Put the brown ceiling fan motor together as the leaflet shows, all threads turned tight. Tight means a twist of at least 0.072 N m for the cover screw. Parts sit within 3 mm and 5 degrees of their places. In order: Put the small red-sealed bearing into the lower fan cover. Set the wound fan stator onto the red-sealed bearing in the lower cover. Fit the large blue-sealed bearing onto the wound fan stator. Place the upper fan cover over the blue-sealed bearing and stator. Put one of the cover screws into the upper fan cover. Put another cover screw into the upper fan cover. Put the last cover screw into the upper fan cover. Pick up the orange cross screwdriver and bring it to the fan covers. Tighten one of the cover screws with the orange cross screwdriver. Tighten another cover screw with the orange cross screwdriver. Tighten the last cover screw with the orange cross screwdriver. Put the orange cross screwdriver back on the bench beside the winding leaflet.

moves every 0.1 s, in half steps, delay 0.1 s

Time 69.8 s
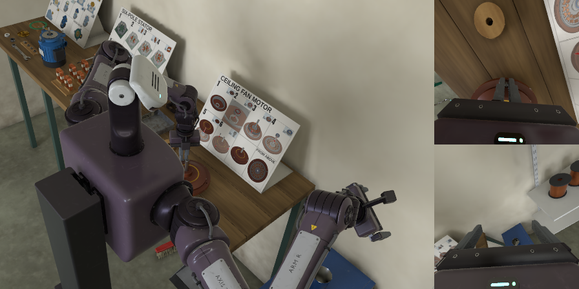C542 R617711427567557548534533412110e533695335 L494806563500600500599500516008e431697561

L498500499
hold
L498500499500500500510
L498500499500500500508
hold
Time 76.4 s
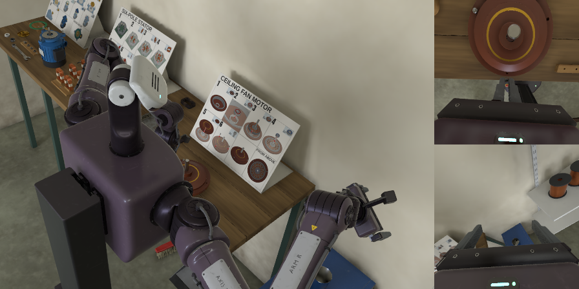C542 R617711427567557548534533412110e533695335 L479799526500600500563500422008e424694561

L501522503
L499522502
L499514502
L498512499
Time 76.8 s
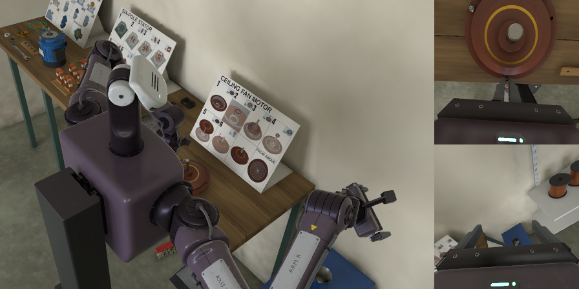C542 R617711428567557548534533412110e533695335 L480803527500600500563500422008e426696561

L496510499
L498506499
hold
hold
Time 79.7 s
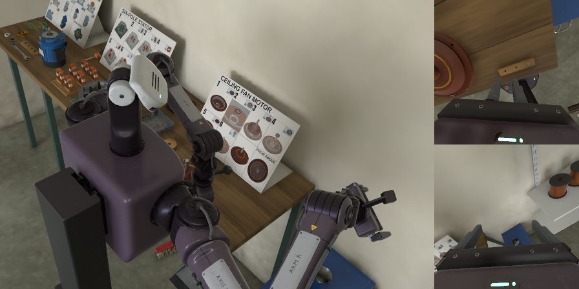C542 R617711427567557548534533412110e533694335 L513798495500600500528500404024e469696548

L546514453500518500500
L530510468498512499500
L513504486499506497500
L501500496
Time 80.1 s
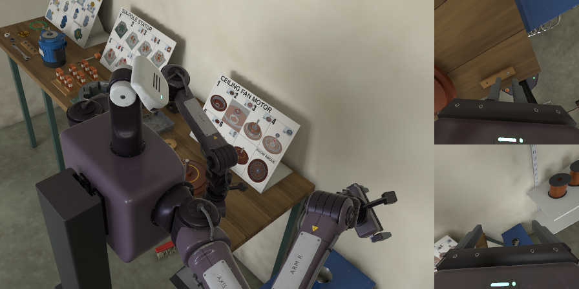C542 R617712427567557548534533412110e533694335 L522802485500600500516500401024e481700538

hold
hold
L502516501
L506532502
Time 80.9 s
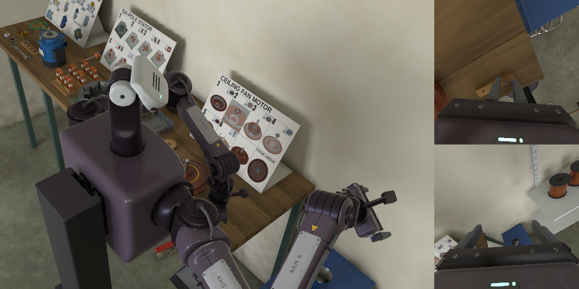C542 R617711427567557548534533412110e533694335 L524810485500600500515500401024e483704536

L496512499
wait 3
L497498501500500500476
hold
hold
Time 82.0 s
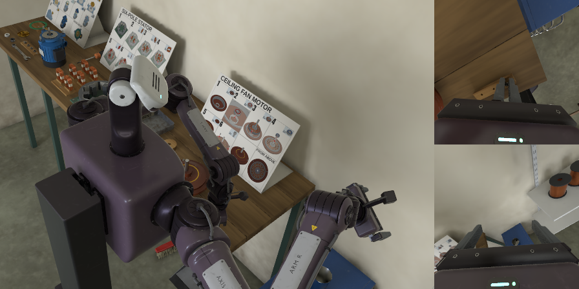C542 R617711427567557548534533412110e533694335 L524812485500600500515500401008e483706536

L495466507500502500500
L492452529500510500500
L488446559500520500500
L482452581500528500500
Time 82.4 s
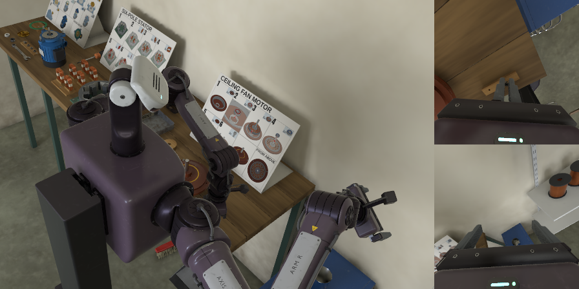C542 R617711427567557548534533412110e533694335 L523804490500600500510500400008e481702538

L480462593500530500500e448452539
L481476597500530500500
L483488598500530500500
L481500597500530500500
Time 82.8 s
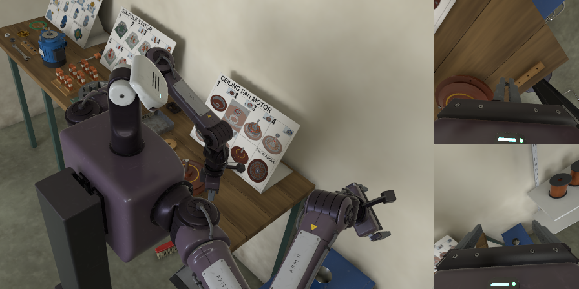C542 R617711428567557548535533412110e533694335 L520797511500600500487500401008e469692548

L481506597500528500500
L483506585500524500500
L486504563502518501500
L491502537502512501500
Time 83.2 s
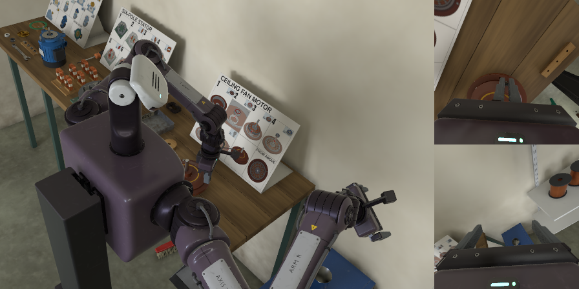C542 R617711428567557548534533412110e533694335 L516799531500600500468500405008e458689553

L495502513
hold
L498498499
L497498501
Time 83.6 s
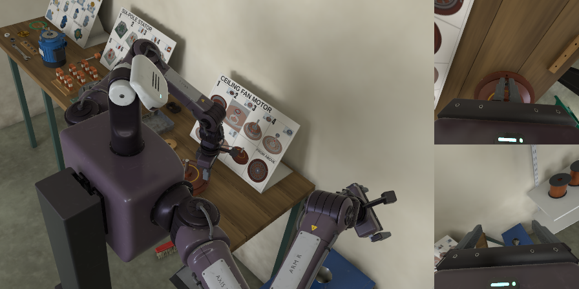C542 R617711427567557548534533412110e533694335 L516799533500600500464500407008e457689554

L500506500
L505516498
L508520496
L503516497
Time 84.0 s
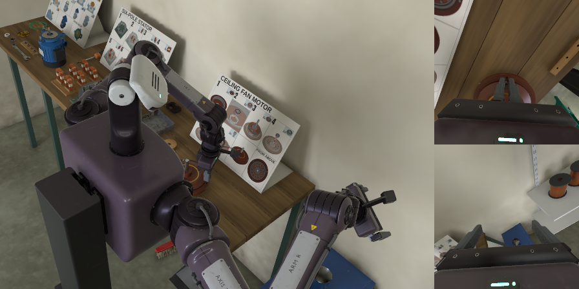C542 R617711427567557548534533412110e533694335 L517801533500600500464500407008e458690554

L498512499
L496512499499500497500
L496508499
hold
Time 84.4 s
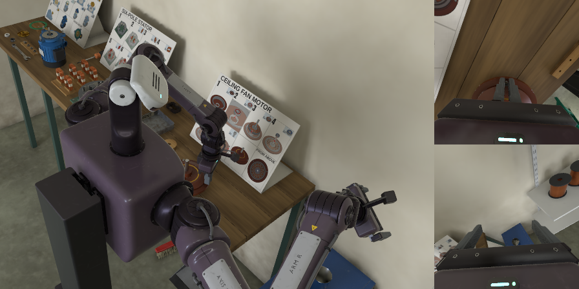C542 R617711427567557548534533412110e533694335 L518804533500600500464500407008e459692553

L497500501
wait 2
L496504499
L496508499
L497506501
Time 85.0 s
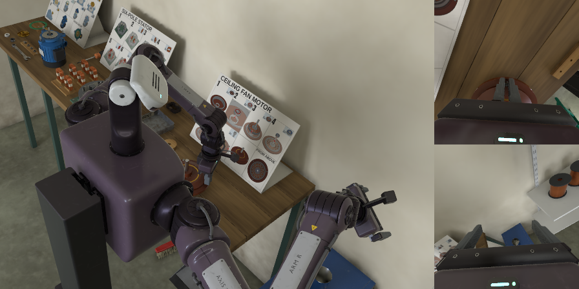C542 R617711427567557548534533412110e533694335 L518805533500600500464500407008e459693553

hold
hold
L497502501500500500510
L497502501502500501508
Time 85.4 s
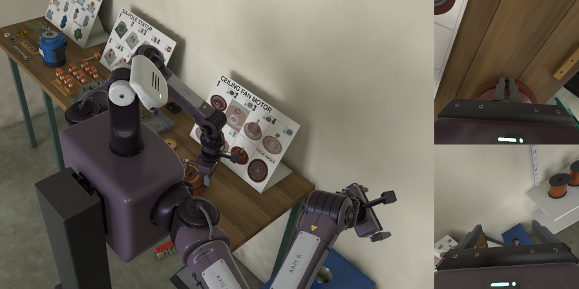C542 R617711427567557548534533412110e533694335 L518806533500600499464500407008e460693553

hold
L497500501500500500500
hold
hold
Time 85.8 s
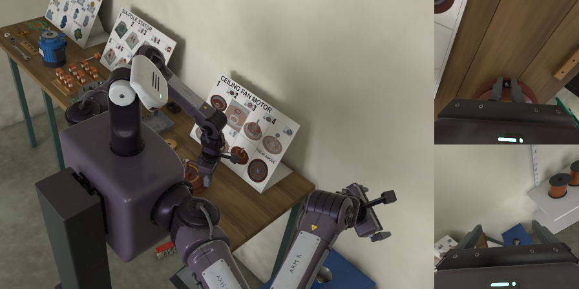C542 R617711428567557548534533412110e533694335 L518806533500600500464500407016e460694553

L496488501
L494468504501498498500
L488460521499488496500e474476508
L480466544498478493500
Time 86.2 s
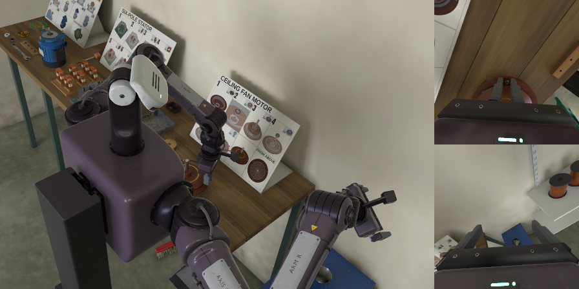C542 R617711427567557548534533412110e533694335 L517803533500600500465500406016e458692554

L473474558496470492500
L471478566497468490500
L472478569499468491500
L472478567501466492500
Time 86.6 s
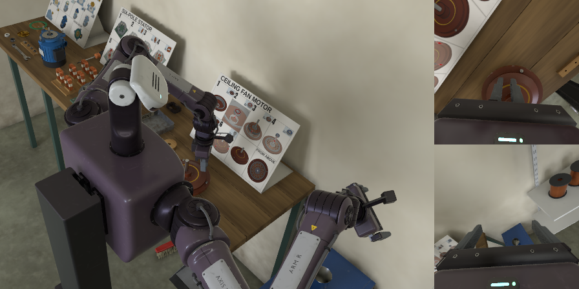C542 R617711428567557548534533412110e533695335 L513797545507600499485500401016e445689558

L473478565501466490500
L471476566501468490500
L470476568501468490500e441512505
L472478569501468490500e448518503
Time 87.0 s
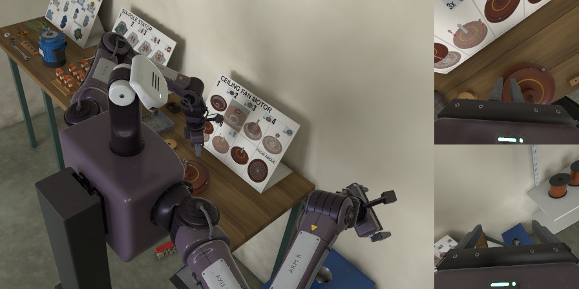C542 R617711427567557548534533412110e533695335 L507792560514599502511501401016e431689560

L472480569501466490500e456508499
L471478570503466491500e463504498
L470476568505468493500e467502497
L470476568505468493500
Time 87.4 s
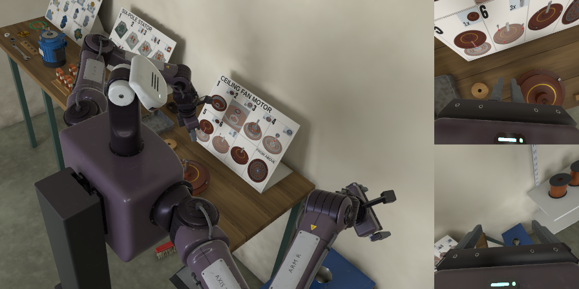C542 R617711428567557548534533412110e533695335 L501787576520598508536500407016e419691560

L472478567505468491500
L473478565505468491500
L475482555505472493500
L482486540504480495500
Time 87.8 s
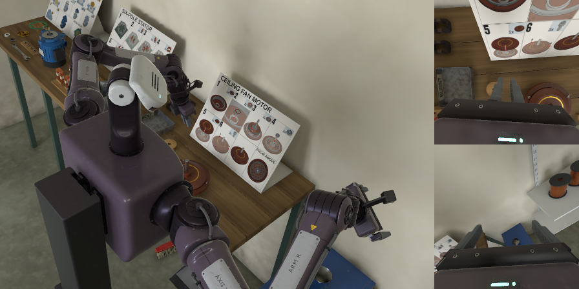C542 R617711428567557548534533412110e533695335 L495782591523596516558500418016e412692559

L489490526503488497500
hold
hold
hold
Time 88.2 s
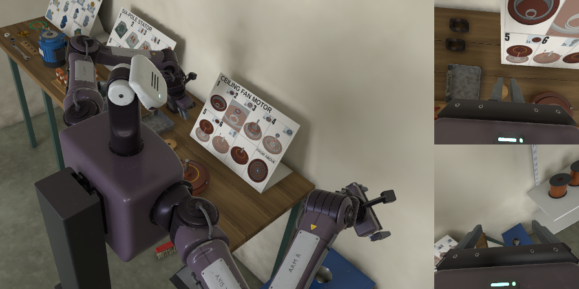C542 R617711428567557548534533412110e533695335 L493780597523595520566500425016e410692559

hold
hold
L499500497
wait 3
B500501500
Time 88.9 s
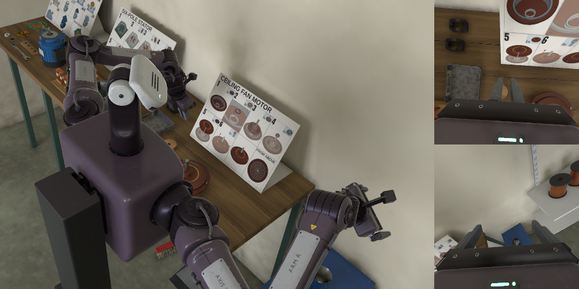C542 R617711428567557548534533412110e533695335 L493780597523595521566500425016e410692559

B500505500
B500511500
B500518500
B500524500
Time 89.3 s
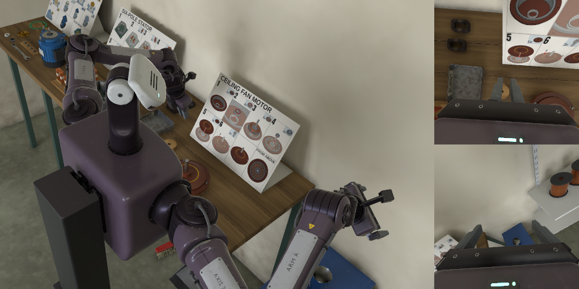C542 R616712429566557548534534412110e531695336 L492780599523595521566501425016e408692561

B501529499
B501533499
B500538500
L499498497 B500543500
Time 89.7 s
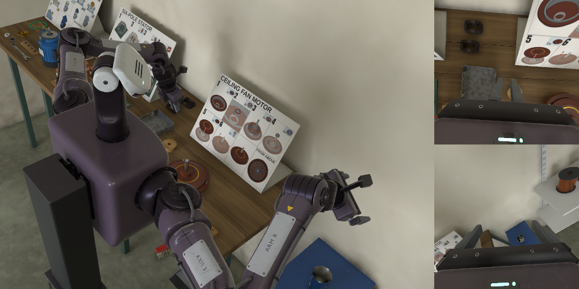C542 R606711440567557548534533412110e523695346 L482780610523595520566500425016e400692570

B501548499
B501552499
B500555499
B500558499
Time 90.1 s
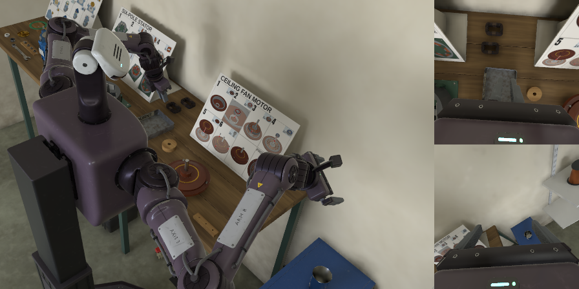C542 R591711456567557548534533412110e509695361 L468780626523595521566500424016e386692586

B501561499
B501563499
B501565499
B500566500
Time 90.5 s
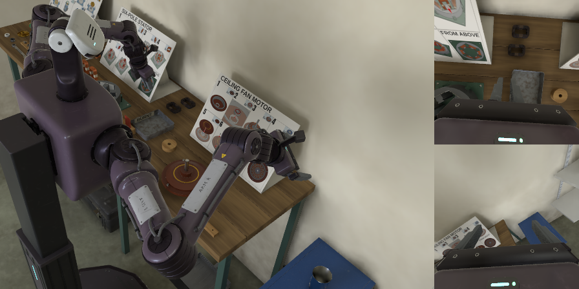C542 R573711476567557547534533412110e490695381 L450780646523595520565500424016e369692606

B500567499
B501567499
B501567499
B501565499
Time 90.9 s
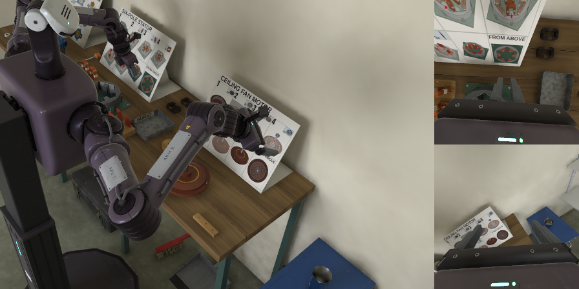C542 R553711498567557547534533412110e470695403 L431780669523595520565500424016e350692629

B501564499
B501562499
B500560499
B500557500
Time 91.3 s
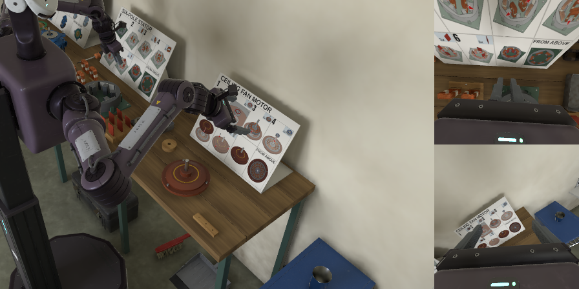C542 R534711519567557547533533412110e451695425 L413780690524595520565500424016e331692650

B500554500
B501550499
B501546499
B500541499
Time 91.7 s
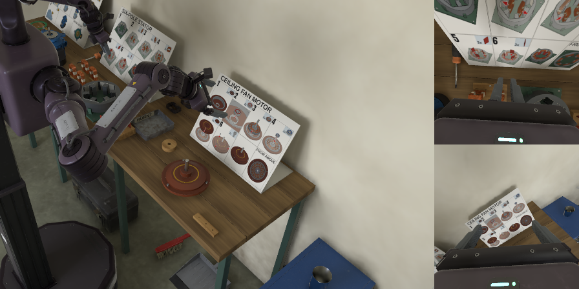C542 R518711537567557547533533412110e435695443 L397780708524595520565500424016e315692669

B500536500
B501532500
B501527500
B500521499
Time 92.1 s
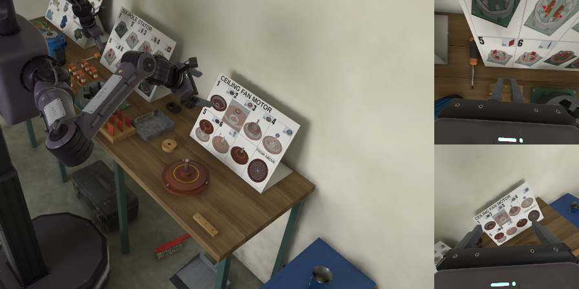C542 R508711548567557547533533412110e424695456 L387780720524595520565500424016e304692681

B500515500
B500509500
hold
hold
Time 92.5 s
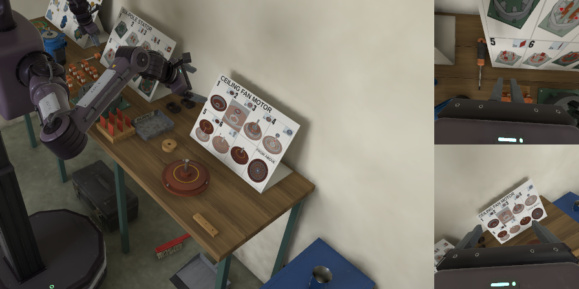C542 R504711553567557547533533412110e419695461 L383781724524595520565500424016e300692687

hold
hold
hold
hold
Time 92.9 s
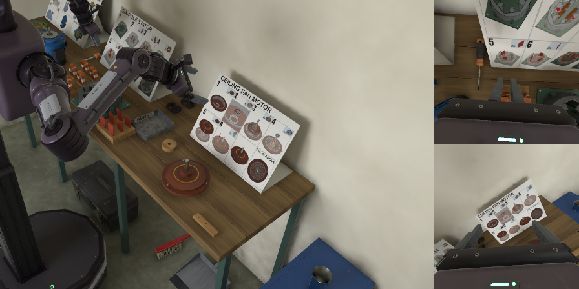C542 R505711552567557547533533412110e419695461 L384780723524595520564500424016e300692687

L488516515499500502510
L479532531497500503500
L468550548494500504500
L461560558494500504500
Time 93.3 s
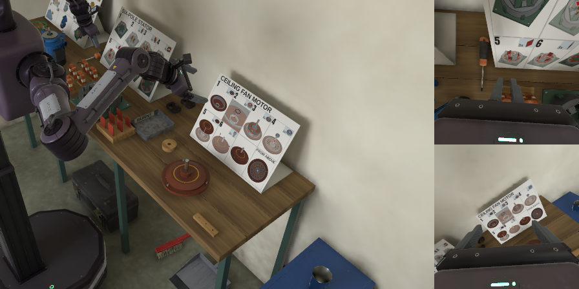C542 R505711552567557547533533412110e419695461 L381785728522596518565500424016e301693687

L457566563496500505500
L457566563496500505500
L464560555496500505500
L473552541497500503500
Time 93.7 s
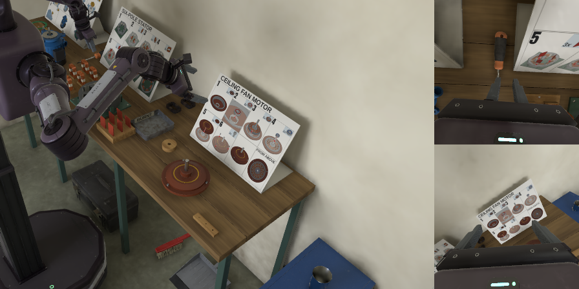C542 R505711552567557547533533412110e419695461 L372800743518597514565500424026e307698689

L484546522499500502500
L491544507
L498542499
L499536497
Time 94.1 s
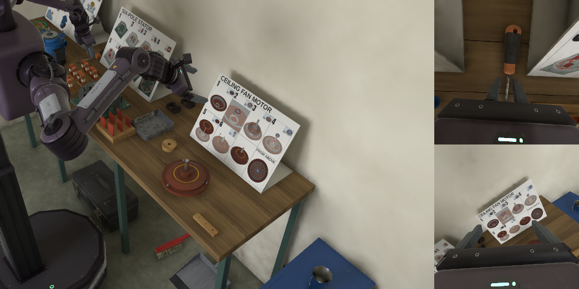C542 R505711552567557547533533412110e419695461 L369811747516598513564500424026e314704689

L499520497
hold
hold
hold
hold
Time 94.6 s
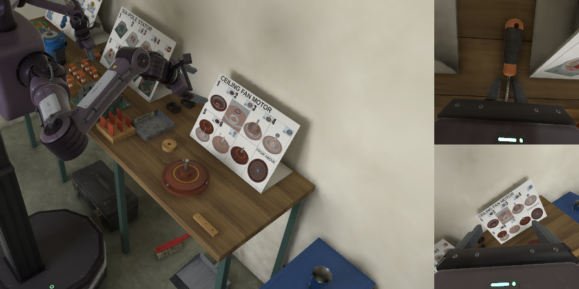C542 R505711552567557547533533412110e419695461 L369815747516598514564500424026e315707689

L499500497
L501500496499500502474
L502498494
hold
hold
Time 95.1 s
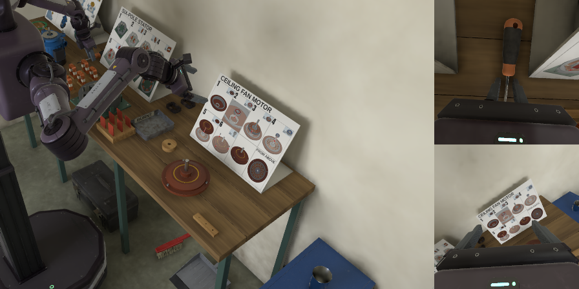C542 R505711552567557547533533412110e419695461 L370815747515598513564500424026e316707689

hold
hold
hold
hold
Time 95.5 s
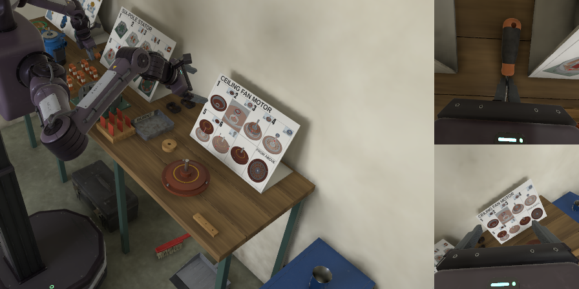C542 R505711552567557547533533412110e419695461 L370815747515598513564500424005e316707689

L498494499
L498476499
L498452499
L499428497501502498500
L499410497500504500500
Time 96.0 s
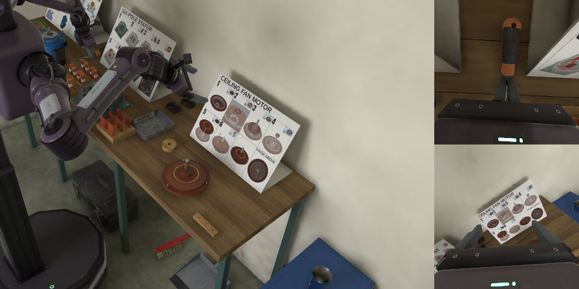C542 R505711552567557547533533412110e419695461 L370810747515598513565500424005e314705689

L497402497500506500500
L499400497500508500500
L499398497500510500500
L501398498498508499500
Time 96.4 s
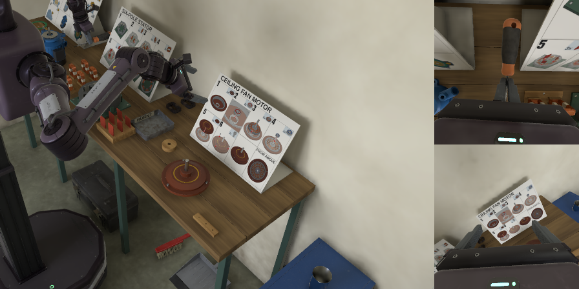C542 R505711552567557547533533412110e419695461 L369790747516598513561500421005e307696689

L502398494498508499500
L505402485499510502500
L514412465499510502500
L529428442500510500500
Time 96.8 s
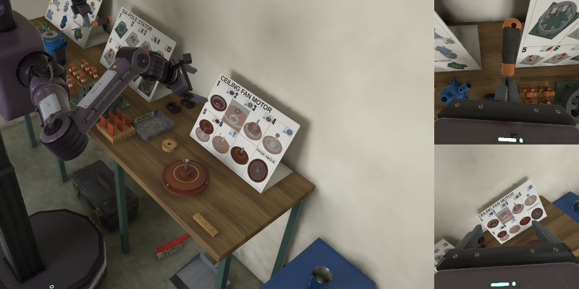C542 R505711552567557547533533412110e419695461 L370768745517598511555500417005e304688687

L537454424500510500500
L541476413500510500500
L544492411500510500500
L544498410498510499500e511490500
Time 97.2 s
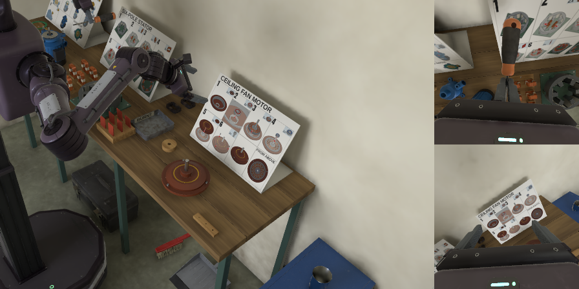C542 R505711552567557547533533412110e419695461 L378757730518598510549500413005e302684686

L544500410498508499500
L545498408500508500500
L543498407500508500500
L542498409499508497500e529478497
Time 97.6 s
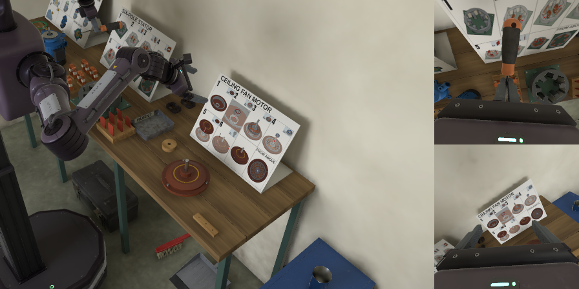C542 R505711552567557547533533412110e419695461 L388757710518598509543500410005e304683686

L542498411499510497500e535472495
L542498409500510500500e546478497
L544506410500508500500e551486499
L542516415498510499500
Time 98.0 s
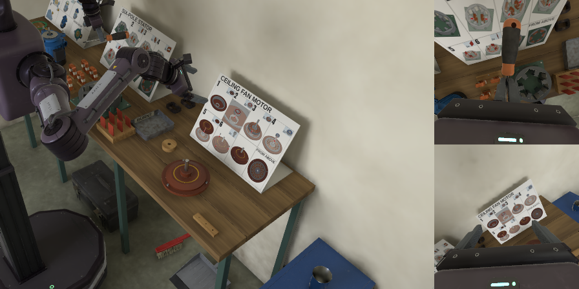C542 R505711552567557547533533412110e419695461 L398757689519598508536500407005e312678685

L532538433498510499500
L521560452500510500500
L509560475501508498500
L499546491499504497500
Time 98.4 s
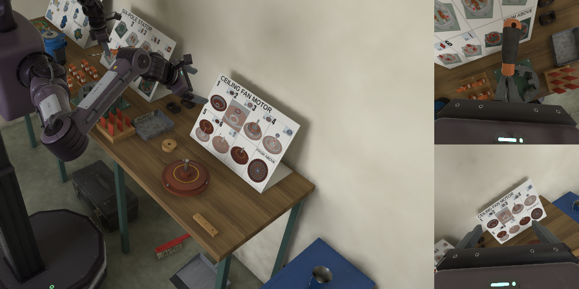C542 R505712552567557547533533412110e419694461 L406765674519598506529500404005e323679685

L494524498
hold
hold
hold
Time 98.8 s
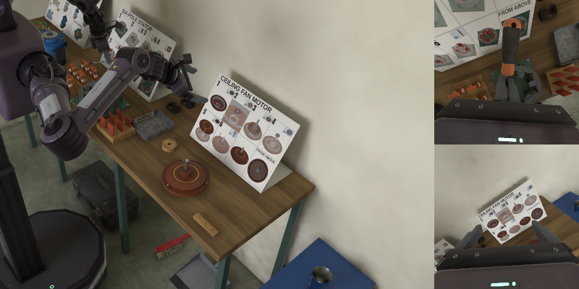C542 R505711552567557547533533412110e419694461 L406772673520598505528500404005e324682686

hold
B500497500
L497498501 B500492500
B500487500
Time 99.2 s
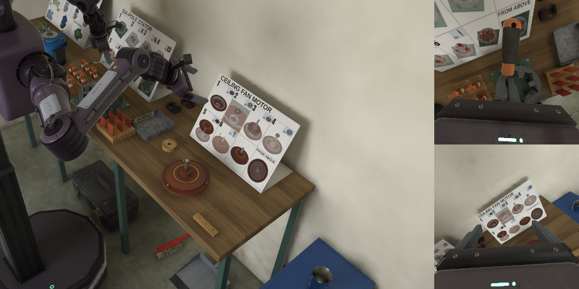C542 R505711552567557547533533412110e419694460 L407772673520598505528500404005e324682686

B500482499
B500477499
B500472500
B500468500
